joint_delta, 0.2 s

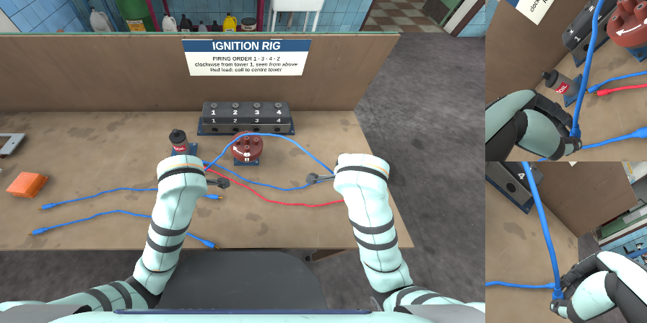R joints 9 17 -14 140 42 -146 90, 367 -263 117, 0 -16 -99, 91 -40 7, 7, tips 12 28 104, 19 49 105, 4 48 105. L joints 11 -2 -29 135 33 -159 97, 351 148 117, -5 13 -99, -93 -36 0, 7, tips 12 -29 104, 19 -50 106, 4 -48 105. Torso joints 271. Base. Head 0 52. Camera 115 -1 585, 54 0 -84, 0 -100 0

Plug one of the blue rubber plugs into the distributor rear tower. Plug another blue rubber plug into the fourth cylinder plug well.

R530468558508564508497493t502514495i498490496m500495498 L537503583523614510495493t502488496i499509497m500505497 E499499
